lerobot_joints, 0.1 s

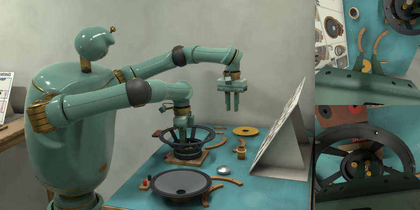R joints 119 -13 -106 76 -98 89 53, 456 137 56, -1 0 -100, -11 99 0, 15. L joints 127 38 -108 73 144 -112 -32, 621 284 165, 0 0 -100, -98 18 0, 22. Torso joints 190. Base. Camera 939 -1211 616, -38 88 -27, 92 38 -7
{"right_j1.pos": 119.1, "right_j2.pos": -13.5, "right_j3.pos": -106.0, "right_j4.pos": 76.1, "right_j5.pos": -97.9, "right_j6.pos": 89.3, "right_j7.pos": 52.8, "right_grip.pos": 14, "left_j1.pos": 127.5, "left_j2.pos": 38.2, "left_j3.pos": -107.9, "left_j4.pos": 72.7, "left_j5.pos": 143.9, "left_j6.pos": -111.5, "left_j7.pos": -32.2, "left_grip.pos": 20, "t1.pos": 190.3, "forward.pos": 0.0, "left.pos": 0.0, "turn_left.pos": 0.0}

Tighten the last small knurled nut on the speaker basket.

{"right_j1.pos": 118.5, "right_j2.pos": -13.4, "right_j3.pos": -105.4, "right_j4.pos": 75.6, "right_j5.pos": -99.2, "right_j6.pos": 90.4, "right_j7.pos": 81.8, "right_grip.pos": 0, "left_j1.pos": 127.4, "left_j2.pos": 38.1, "left_j3.pos": -107.9, "left_j4.pos": 72.6, "left_j5.pos": 143.9, "left_j6.pos": -111.5, "left_j7.pos": -32.2, "left_grip.pos": 20, "t1.pos": 190.3, "forward.pos": 0.1, "left.pos": -0.1, "turn_left.pos": 0.0}
